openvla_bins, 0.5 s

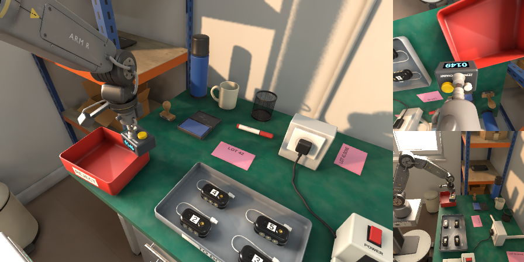R -171 14 579, 1 75 66, -84 -36 42, 0. Base. Camera 514, 3 -77 -64

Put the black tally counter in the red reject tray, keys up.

49 144 146 128 128 128 0 128 128 128
